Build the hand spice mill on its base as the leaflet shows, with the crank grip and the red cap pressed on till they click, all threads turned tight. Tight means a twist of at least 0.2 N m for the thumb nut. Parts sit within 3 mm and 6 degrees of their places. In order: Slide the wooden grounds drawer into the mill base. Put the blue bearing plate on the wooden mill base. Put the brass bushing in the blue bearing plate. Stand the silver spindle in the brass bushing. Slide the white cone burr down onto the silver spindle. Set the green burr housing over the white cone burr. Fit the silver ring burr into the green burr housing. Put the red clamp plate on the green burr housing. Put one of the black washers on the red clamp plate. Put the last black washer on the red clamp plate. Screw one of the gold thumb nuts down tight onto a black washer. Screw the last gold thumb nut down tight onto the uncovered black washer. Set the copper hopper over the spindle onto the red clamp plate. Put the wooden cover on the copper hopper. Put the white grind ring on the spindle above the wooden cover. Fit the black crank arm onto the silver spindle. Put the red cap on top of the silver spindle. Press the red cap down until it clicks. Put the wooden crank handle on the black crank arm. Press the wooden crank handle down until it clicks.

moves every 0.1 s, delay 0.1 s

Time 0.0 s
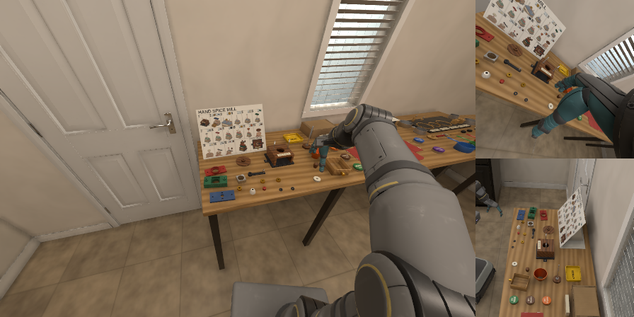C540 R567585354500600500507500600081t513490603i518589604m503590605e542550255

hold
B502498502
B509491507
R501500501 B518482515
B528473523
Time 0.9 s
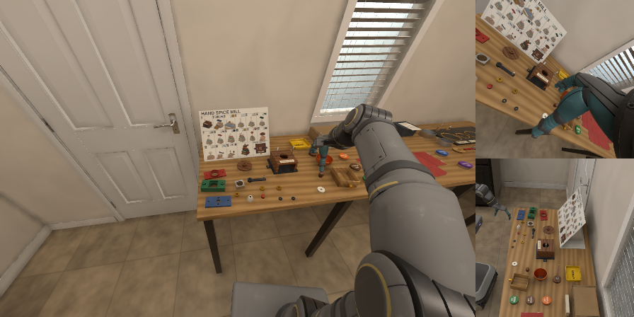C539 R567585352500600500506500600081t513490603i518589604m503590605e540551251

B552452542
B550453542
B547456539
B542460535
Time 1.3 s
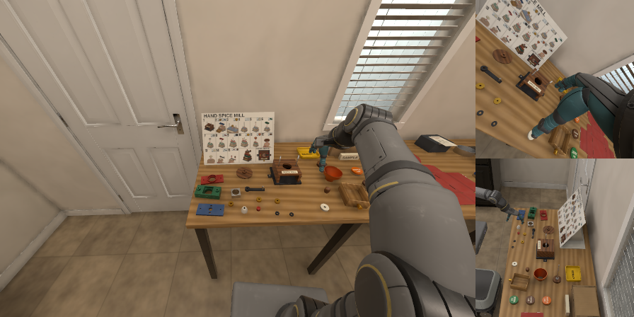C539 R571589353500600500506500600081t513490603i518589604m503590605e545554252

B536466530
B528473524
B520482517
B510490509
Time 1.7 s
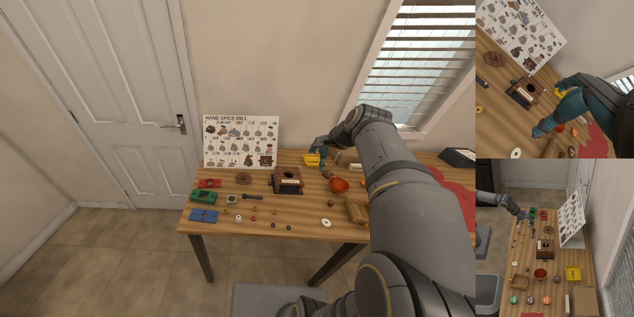C539 R567585356500600500506500600081t513490603i518589604m503590605e541550255

hold
hold
hold
hold
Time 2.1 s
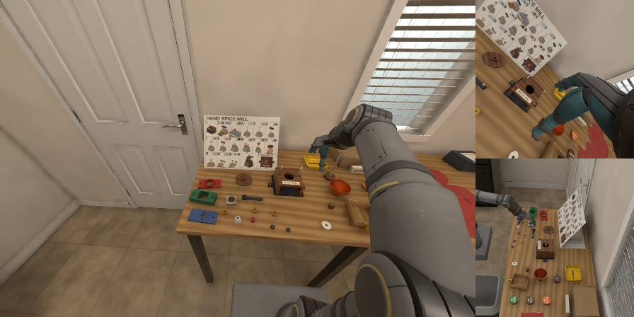C539 R565585354500600500507500600081t513490603i518589604m503590605e540550255

hold
hold
hold
hold
Ri501500500
Rm501500500
Ri502500500m502500500
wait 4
R509506498500506500500t500501500i500497501m500499500
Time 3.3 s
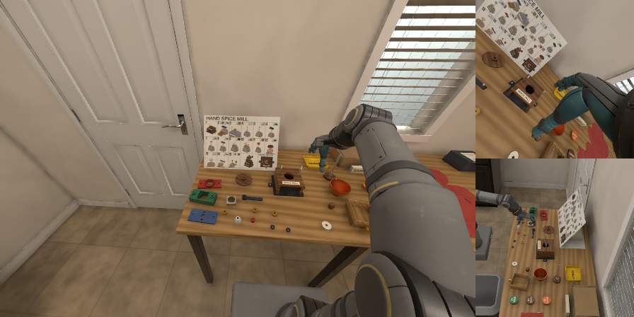C539 R566585354500600500507500600081t513490603i520589604m505590605e540550255

R519512495500512500500t500506501i500491501m500493500
R530519491500519500500t500511501i500486501m500488500
R537523489500524500500t500515501i500488500m500488500
R540525488500526500500t500513500i500490500m500488500
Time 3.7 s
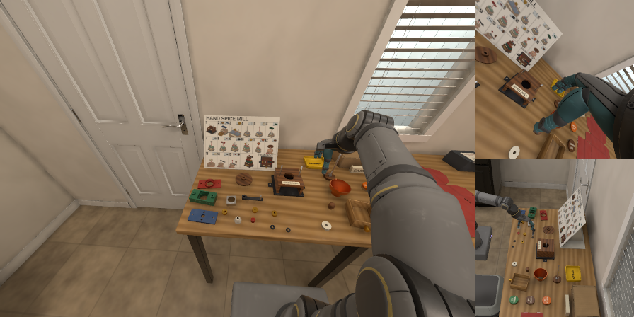C539 R573588353500600500519500598069t513498605i520577606m505581605e543550255

R541526488500527500500t500511500i500489500m500488500
R541526488500527500500t500512500i500489500m500488500
R542526487500528500500t500512500i500489500m500488500
R542526487500528500500t500511500i500494500m500489500
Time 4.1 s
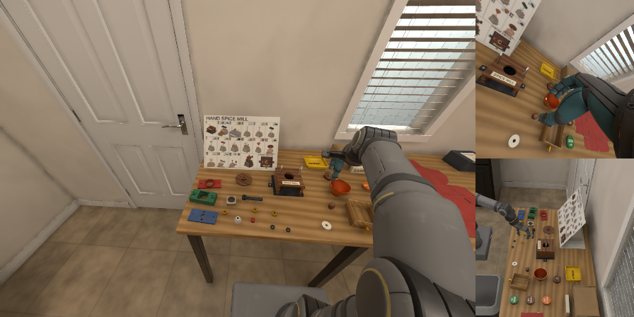C539 R583596348499600500545500589040t513513605i520564606m505566605e539550253

R541526487500528499500t500503500i500495500m500495500
R541527487500527499500t500503500m500496500
R541527488500527499500t500503499i500496499m500498499
R541527488500527500500t501513497i499492498m500493498
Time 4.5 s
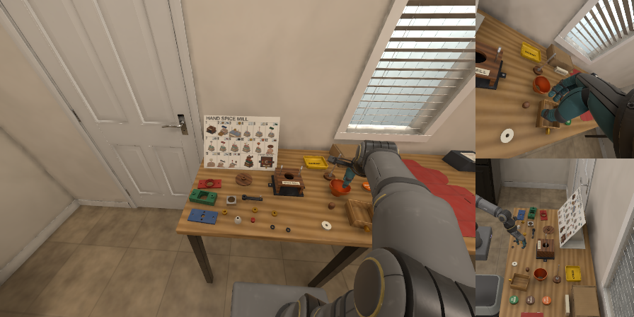C539 R595604344500600500569500572026t513520605i520558606m505558605e540550256

R541527488500528500500t500501500i500499500m500499500
R541527488500528500500i500502501m500501501
R541528488500528500500m500503501
R541528488500527500500
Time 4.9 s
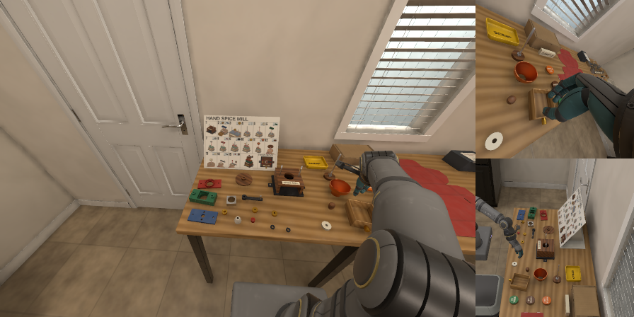C539 R608612340499600500587500550021t513523604i520556605m505556605e543550260

R541529488500527499500
R540530488500527499500
R539530488500528499500
R539530488500528500500
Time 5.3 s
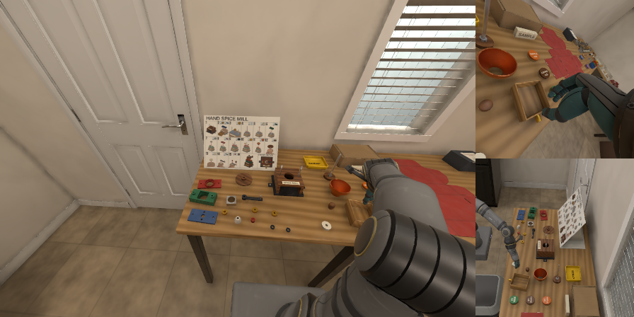C539 R620621337500600500597500523023t513522604i520557606m505557605e548551268

R538531488500528500500
R537533488500527500500
R534534489500526499500
R528532491500524499500
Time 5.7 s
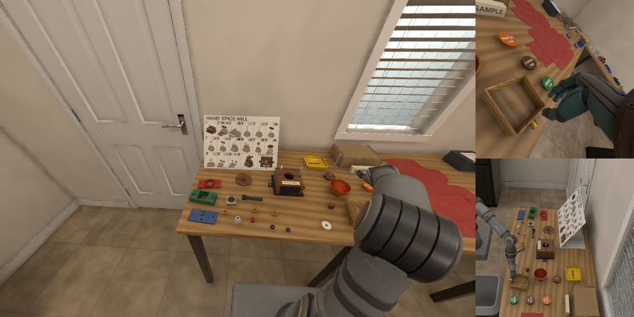C539 R631631333499600500600501494023t513522604i520557606m505557605e554555277

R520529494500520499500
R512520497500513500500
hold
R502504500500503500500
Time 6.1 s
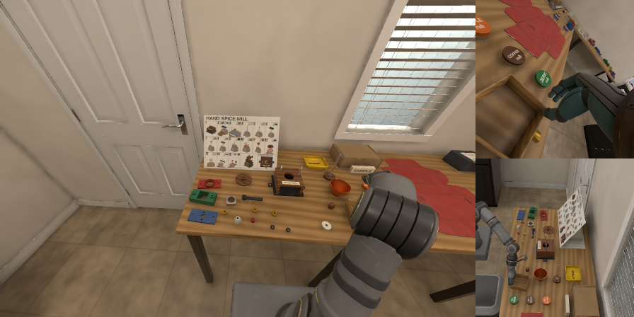C539 R637639331500600500597500474023t513522604i520557606m505557605e559560284

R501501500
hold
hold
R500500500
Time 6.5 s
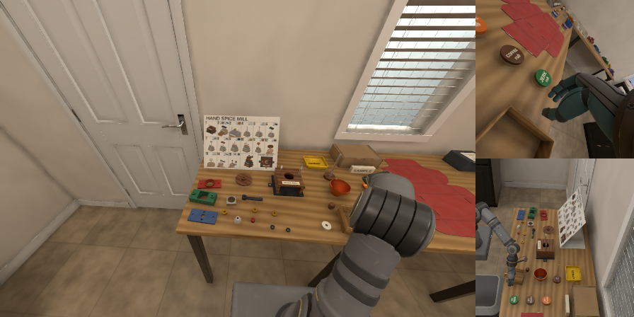C539 R638640331500600500596500473023t513522604i520557606m505557605e560561285

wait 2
R492498495
R484496489
R474494483499499500500
R470495480
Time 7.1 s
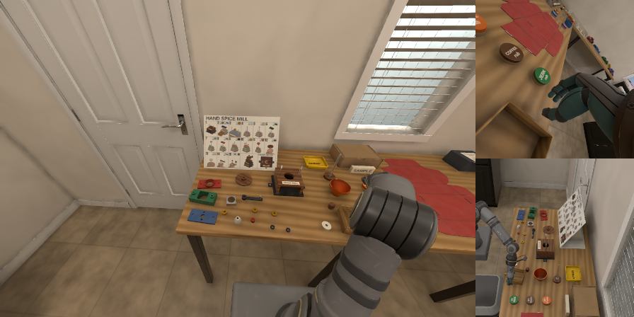C539 R635639329500600501596500473023t513522604i520557606m505557605e559560284

R473499481
R478504485
R487505491
hold
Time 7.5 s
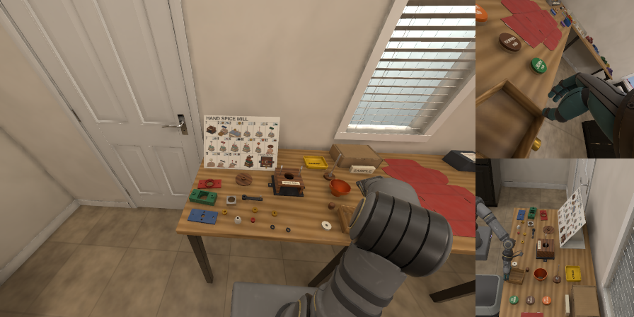C539 R627639324500600500596500474023t513522604i520557606m505557605e554555278

hold
hold
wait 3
R501506503500499500500t500506500i500494500m500495500
R501511506
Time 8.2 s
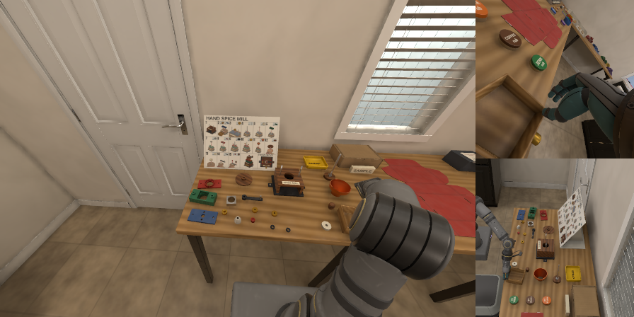C539 R626639323500600500596500473023t513522605i520557606m505557605e553555277

R502516508i500493500m500495500
R502518508501499500500t500505500i500493500m500495500
R501517505t500504500i500493500m500495500
R501514503t500505500i500493499m500495500
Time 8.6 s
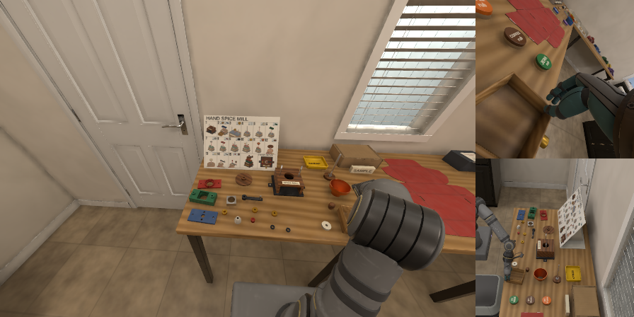C539 R627644325500600500597500475008t513528605i520548606m505550605e554556280

R500510501t500505500i500495499m500495500
R500506501t500502500i500498499m500495500
Rt501508497i499495498m500497498
Rt503524489i496487495m499491494
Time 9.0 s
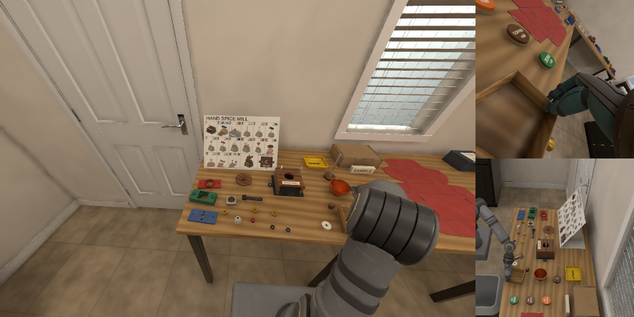C539 R627647325500600500597500475001t513531605i520544606m505545606e555557282

Rt505537477i494480490m498484489
Rt506539473i494477487m498482488
hold
hold
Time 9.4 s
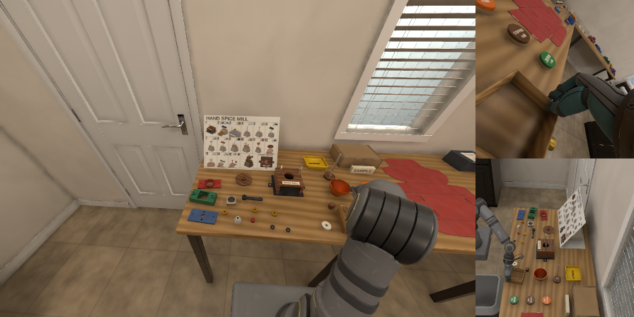C539 R627647325500600500597500475000t513534604i520543606m506544604e555557282

hold
R500492500t507538474
R499483501
R494471503500499500500
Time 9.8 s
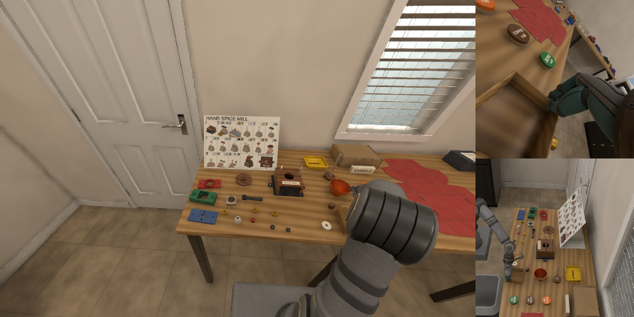C539 R627647325500600500597500475000t513534604i520543606m506544604e555557282

R485463506500497500500
R469461513500496500500
R454462519500495500500
R441470524500494500500
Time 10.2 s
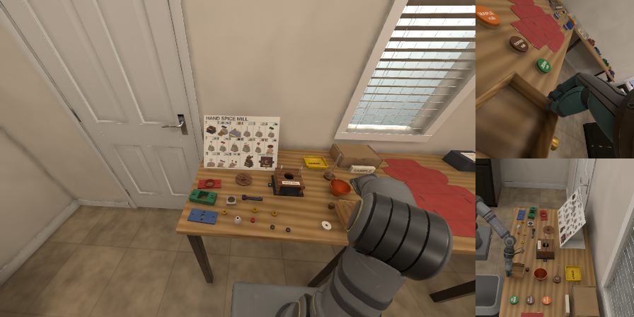C539 R622636328500600501597500477000t513534604i520543606m506544604e552555277

R434478526500494500500
R430487528500494501500
R428494529500494501500
R428502529500495501500
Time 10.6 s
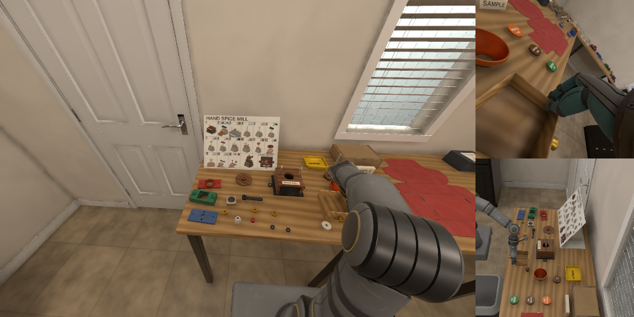C539 R602630335501600501599500483000t513533604i520543606m506544604e546552272

R429509528500494500500
R433519527500494500500
R440528524500494500500
R454534518500495501500
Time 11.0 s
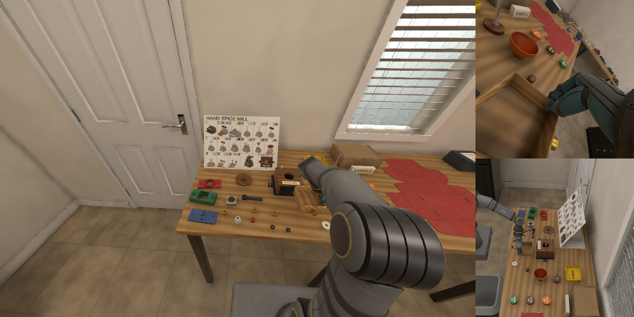C539 R581633344501600501599499490000t513533604i520543606m506544604e543552273

R470535512
R484526506500498501500
hold
hold
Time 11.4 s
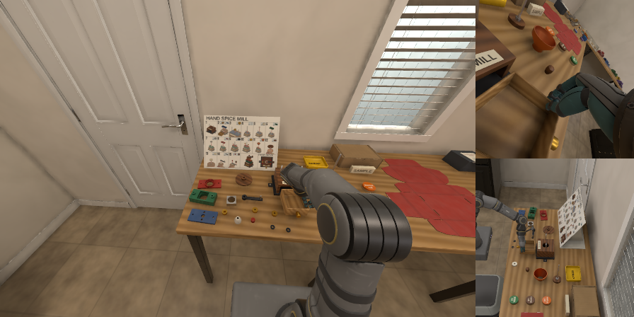C539 R574642348500600501600500493000t513533604i520543606m506544604e544554280

hold
hold
Rm498483490
hold
hold
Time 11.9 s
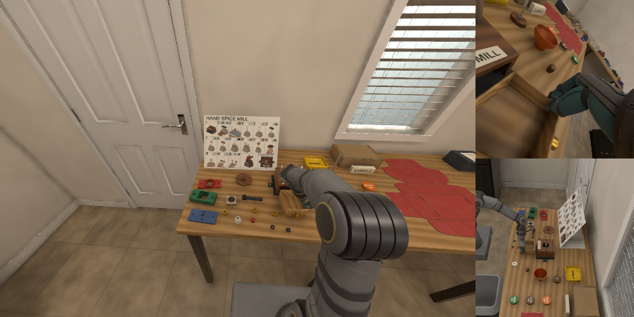C539 R574643348500600501600500494000t513534604i520543606m506544604e544554281

hold
hold
R501500501
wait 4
R500500500503503500500
R500501501505506499500
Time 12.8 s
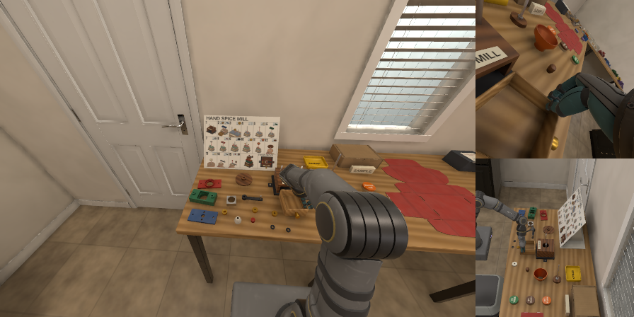C539 R574643349500600501600500494000t512534604i520543606m505544605e544555281

R500502504505506499500
R500502508504505499500i493477487m498483489
R501501512
R501501516
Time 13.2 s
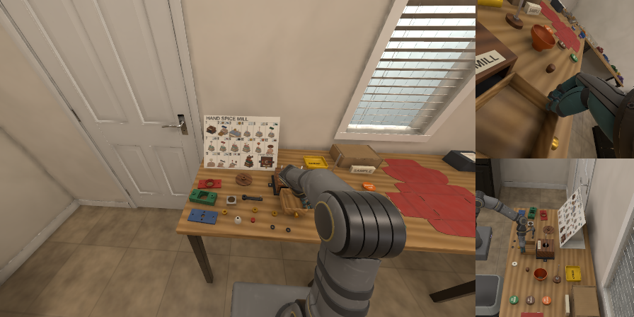C539 R574643350501600505599499488000t512534604i520543606m505544605e544555281

R502500522
R502500527e505510520
R502500531
R503500533
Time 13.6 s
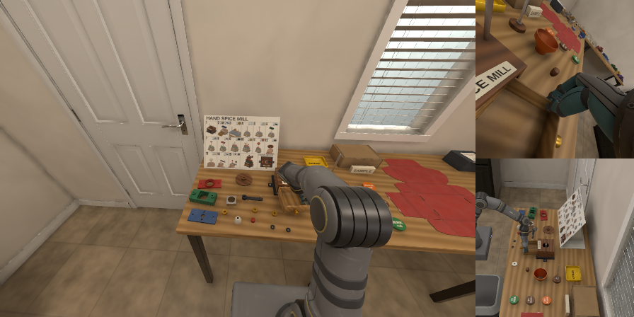C539 R574644355502600506599499487000t511534604i520542605m506545605e544557286

R502500531t510538474i493480488m497480487
R502500528
R501500520t513537474i494483489m497478486
hold
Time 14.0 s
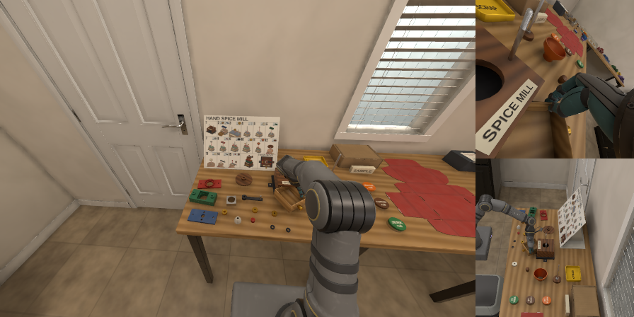C539 R572644364502600505599499487000t506535603i519538604m506547606e542561293

Rt517537475i495486492m497476485
hold
Rt519536475m497475484
hold
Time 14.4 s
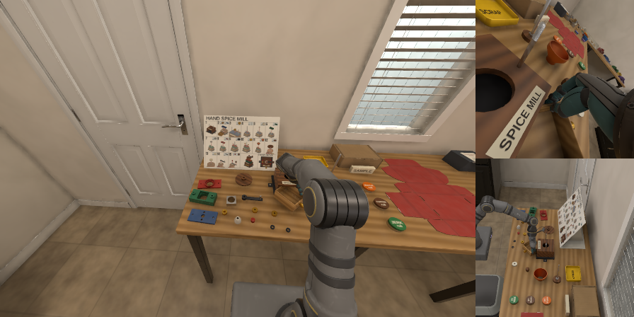C539 R572644367502600506599499487000t504536602i519536603m506548606e543563295

R500499499t520536474i495486491m497475482
R499499492
R499499485
R498499477
R499499472
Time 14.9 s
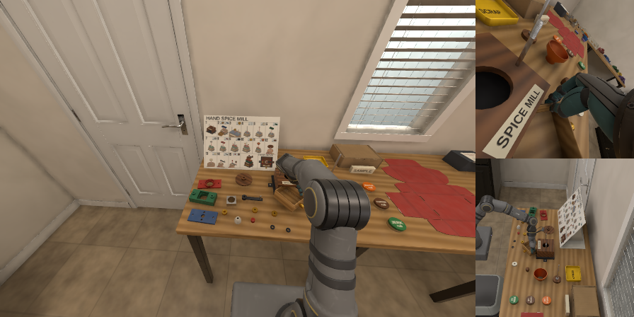C539 R572644365502600506599499487000t505536602i519537603m506547606e542562293

R499498470t520537473m497475482
R499497470
R498496470
R498495471t521537472m497474481
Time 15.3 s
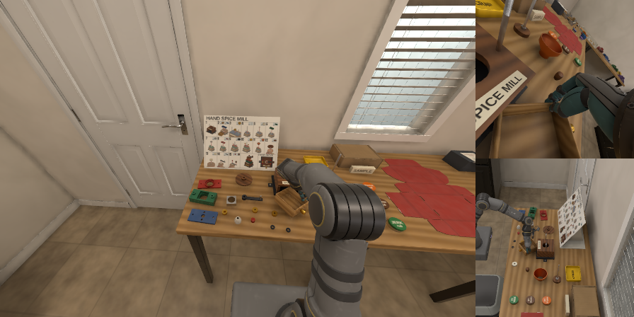C539 R574644357502600506599499487000t506535603i519537604m506547606e545558287

R498495473
R499495475
R500496482i494483489
hold
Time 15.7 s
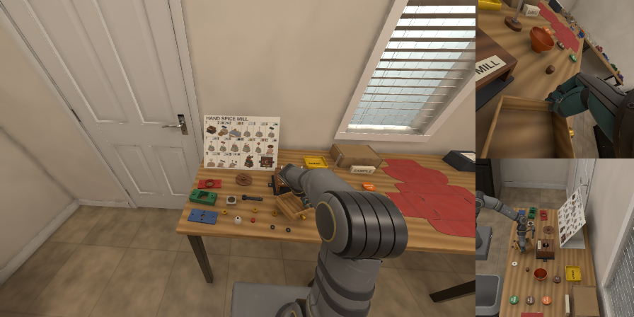C539 R573642349502600506599499487000t508535603i520540605m506547606e544554280

Rt518537473i493480488m498475482
Ri493478487
R500500500i492476486m498478484
Ri492474484m499484488
